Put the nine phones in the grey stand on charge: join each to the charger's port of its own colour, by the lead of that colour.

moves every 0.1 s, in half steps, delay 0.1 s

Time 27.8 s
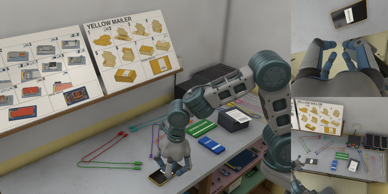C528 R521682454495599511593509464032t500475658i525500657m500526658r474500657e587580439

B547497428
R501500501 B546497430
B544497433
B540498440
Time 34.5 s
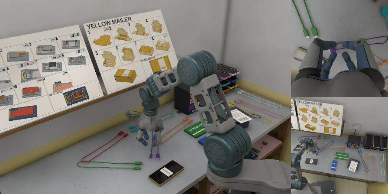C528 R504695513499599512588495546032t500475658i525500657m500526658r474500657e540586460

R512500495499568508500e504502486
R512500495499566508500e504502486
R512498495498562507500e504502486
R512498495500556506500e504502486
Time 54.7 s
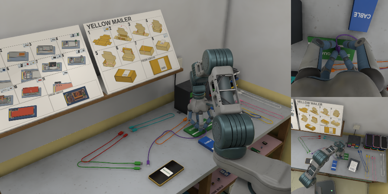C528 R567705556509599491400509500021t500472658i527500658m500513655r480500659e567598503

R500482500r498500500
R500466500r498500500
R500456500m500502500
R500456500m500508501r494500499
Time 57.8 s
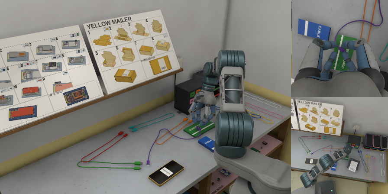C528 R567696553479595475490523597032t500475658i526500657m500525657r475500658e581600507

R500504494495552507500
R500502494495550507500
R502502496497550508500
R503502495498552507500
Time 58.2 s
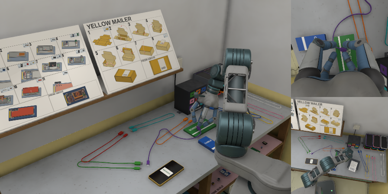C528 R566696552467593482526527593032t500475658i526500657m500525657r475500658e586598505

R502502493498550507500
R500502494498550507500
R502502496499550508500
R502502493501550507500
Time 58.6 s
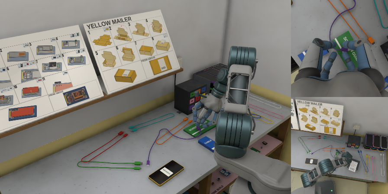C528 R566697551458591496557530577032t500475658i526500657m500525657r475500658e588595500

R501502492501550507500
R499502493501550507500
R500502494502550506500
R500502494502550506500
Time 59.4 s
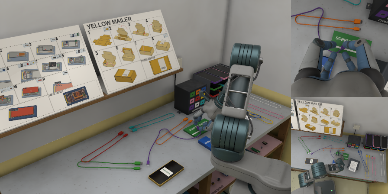C528 R567697550459585532591537519032t500475658i526500657m500525657r475500658e586588485

R498502494507550505500
R498502494507550505500
R498502494507550502500
R498504494506550500500
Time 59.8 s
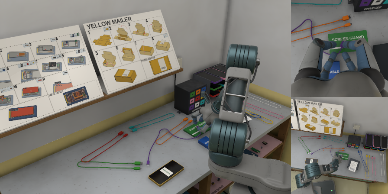C528 R567698549471582549590541486032t500475658i526500657m500525657r475500658e580586478

R496502496506548500500
R497502497506538500500
R497500497506528500500
R499500499503518500500
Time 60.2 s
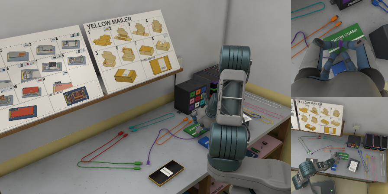C528 R567698549488580559580543459032t500475658i526500657m500525657r475500658e572585473

hold
R500500500500504500500
R500500500
hold
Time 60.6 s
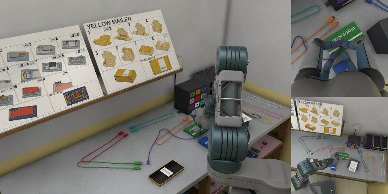C528 R567698548493579561576544452032t500475658i526500657m500525657r475500658e569585472

hold
hold
R500510506507496499500t500505500i495500500m500496501r506500500
R501518510514496501500
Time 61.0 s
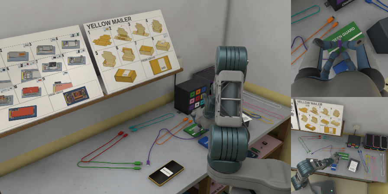C528 R567698549493578562576544453031t500475658i526500657m500525657r475500658e569585472

R502516509511498501500t500505500i495500500m500496500r506500500
Rt500505500i495500500m500494500r505500500
Rt500504498i495500497m500494497r506500497
Rt500514493i479500489m500478489r522500488
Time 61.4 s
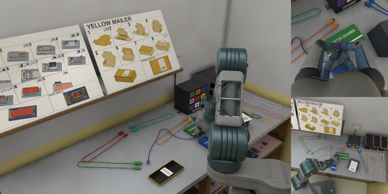C528 R567701550492574567577547457019t500481658i520500657m500520658r482500658e571588475

R498510504503498500500t500505498i493500497m500493497r508500496
R499520508507498502500t500511495i484500492m500484492r516500491
R499522511t500510494i485500491m500484490r517500490
R499518511t500495503i508500504m500506504r493500504
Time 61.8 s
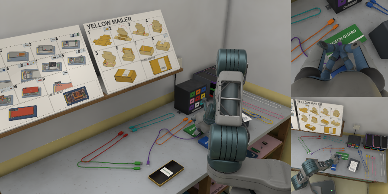C528 R567704551491572568577549459003t500489654i510500653m500511654r491500654e572589478

R498512510i508500505m500507504r491500504
R499510508t500494503i507500504
hold
Rt500499500
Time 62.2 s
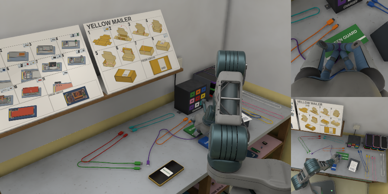C528 R566706553491572569577549459012t500483657i517500657m500515656r485500656e572592481

hold
Rm500504502r496500502
Rm500505502
Rr495500502
Rm500506502r495500503
R499506501r494500503
Rm500506503
Rm500507503r493500503
hold
Rr492500503
Rm500508504r492500504
Rr491500504
Rm500509504
R500508500r491500504
Rt500488501i510500500m500489498r511500498
Rt500487501m500490499r510500499
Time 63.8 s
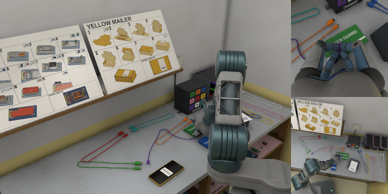C528 R566706553491572569577549459014t500483657i517500657m500515657r485500657e572592482

Rt500489500i511500500
Ri507500500m500497500r503500500
Rm500498499
Rm501499500r501499500
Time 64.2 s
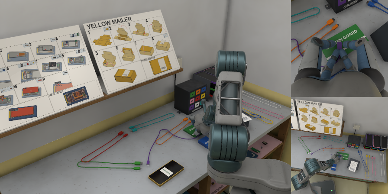C528 R566706553491572569577549459022t500470658i528500657m500511658r489500658e572592482

Rm501499500r501499500
Rm501500500r500499500
Rm502501501r499498501
Rm502502501r499498501
Rm502502501r498498501
Rm503503501r497498501
hold
Rm500491494r509500494
Rm500488492r511500493
hold
Rm500489494r510500494
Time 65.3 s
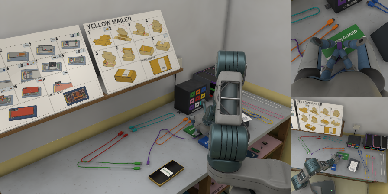C528 R566706553491572569577549459022t500470658i530500657m500511657r490500657e572592482

Rm500490494r509500495
hold
hold
Rm501490495
Rm501491495r508499495
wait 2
R500482500
R501464504500498500500
R506458519500490500500
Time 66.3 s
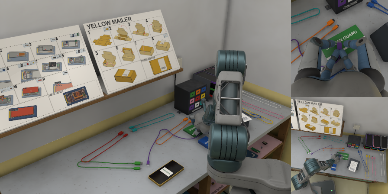C528 R566704554491572569577549459022t500470658i530500657m500511656r489500656e572592481

R513464536497480500500m500490494r509500494
R518470554497472500500
R519474561500468500500
R520476562500466500500m500490493r510500494
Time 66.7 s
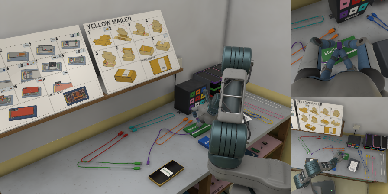C528 R569696562481573566583548471022t500470658i530500657m500511656r489500656e576588480

R520478562499466501500
R519478563499468501500
R519480563500468500500
R516488560500470500500
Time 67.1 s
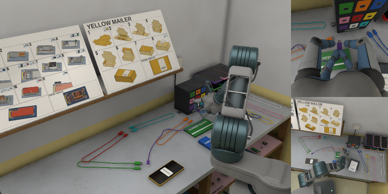C528 R572692575466574559587548491022t500470658i530500657m500511655r490500656e586591489

R511502557501474501500
R500524543501484501500
R491538526
R489532512500498500500
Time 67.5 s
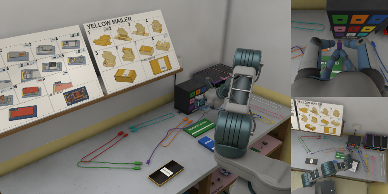C528 R573695586457574552588548505022t500470658i530500657m500511655r490500656e593599502

R495518507
R500508503
hold
hold
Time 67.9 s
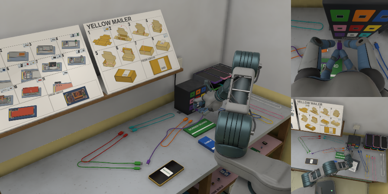C528 R573698587457574552588548506022t500470658i530500657m500510655r490500656e594601504

hold
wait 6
R495504507505500506500
R489508515511498509500
R489508518509498508500
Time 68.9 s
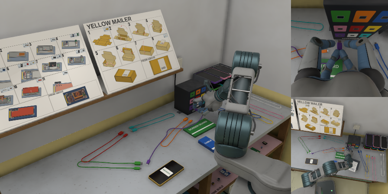C528 R572698587455572553587549506022t500470658i530500657m500510655r490500656e594602505

R489504515
R491502511501500501500
R495500507
R498500504
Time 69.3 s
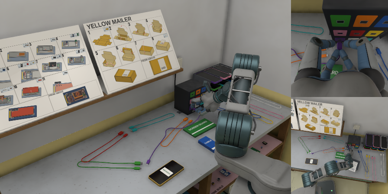C528 R569699591452568555585552509022t500470658i530500657m500510655r490500656e595605507

R497500503
hold
hold
hold
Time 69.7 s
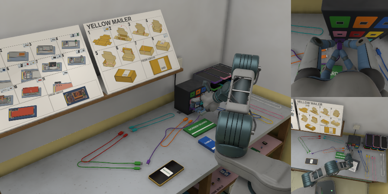C528 R569699591453568556585552509022t500470658i530500657m500510655r490500655e595605507

R501500499m500490493
R504500496
R504500496r510500494
R503498497501500501500
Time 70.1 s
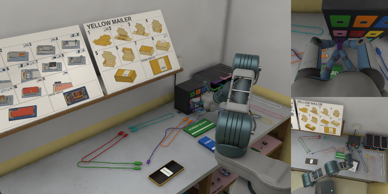C528 R570699590453568556585552509021t500470658i530500657m500509654r490500655e595605507

R500498497504500504500
R500500497508500506500e509514498
R500500500
R496500504
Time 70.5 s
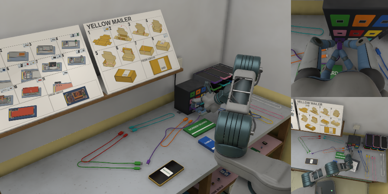C528 R570699590450565558583554511021t500470658i530500657m500510654r490500655e596606507

R497500505
R497500503
R497498503
R497500503
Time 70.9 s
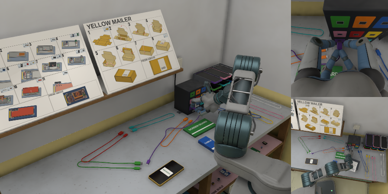C528 R569699591450565558583554511021t500470658i530500657m500510654r490500655e596606507

hold
R497500503501500501500
Rm500490493
hold
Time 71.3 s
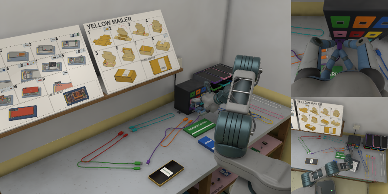C528 R569699591450564558583554511021t500470658i530500657m500510654r490500655e596606507

hold
R501500499
R504500496
hold
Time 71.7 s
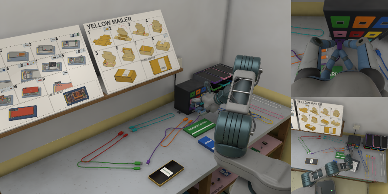C528 R569699591450564558583554511021t500470658i530500657m500509653r490500655e596606507

R503500497
R501500499495500497500
R500500500492500494500
R497500505495500494500
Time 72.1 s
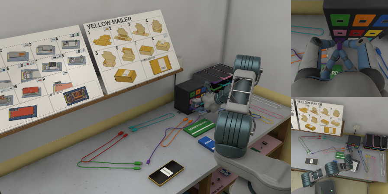C528 R570699590451566557584553510021t500470658i530500657m500509653r490500655e596606507

R494500505
R497500505
R498500504
R497500503
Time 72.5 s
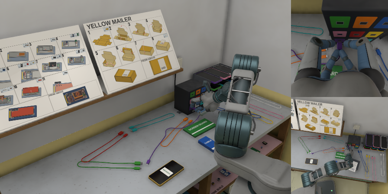C528 R569699591452568556585552509021t500470658i530500657m500509653r490500655e595605507

R497500503500500500500
hold
hold
R501498499
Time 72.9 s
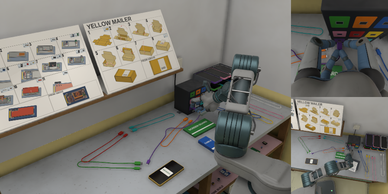C528 R569699591452568556585552509021t500470658i530500657m500509653r490500655e595605507

R503498495
R503500495
hold
R500502500495500497500
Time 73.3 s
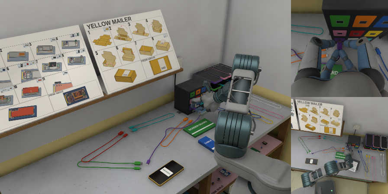C528 R570699590452568556585552509021t500470658i530500657m500509653r490500655e595605507

R501502501491500492500
R498500504
R495500507
R497500505
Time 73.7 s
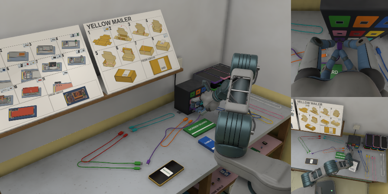C528 R569699591455572553587549507021t500470658i530500657m500509653r490500655e593604507

R496500504
hold
hold
hold
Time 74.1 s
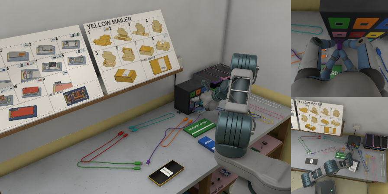C528 R569699592455572553587549507021t500470658i530500657m500509653r490500655e593605507

R503500497
R505500493
hold
R503500497
